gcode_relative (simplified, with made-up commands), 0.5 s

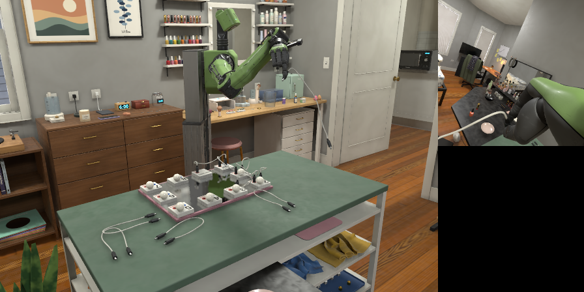R 417 -713 1293, 17 -46 -87, -12 -89 45, 1, tips 12 34 125, 16 56 126, 6 44 66, -10 42 59. Base. Camera 445 -2004 1415, -20 94 -29, 98 20 -2

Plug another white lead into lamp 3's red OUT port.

G91 G1 X-0.8 Y-0.3 Z0.5 A0.0 B0.1 C-0.6 S0.0
M100 (base) -32.2 4.3 -16.0
